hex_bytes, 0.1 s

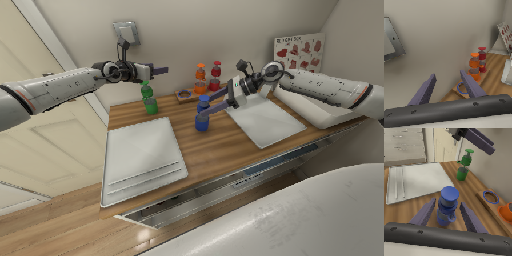R 55 352 429, -77 62 12, 16 0 99, 72. L -158 265 606, 39 32 86, 91 0 -41, 72. Base. Head -20 49. Camera 1342, 0 75 66, 100 0 0

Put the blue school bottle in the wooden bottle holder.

7AD7F583F8008008006F9800800800800800800702800800800800800
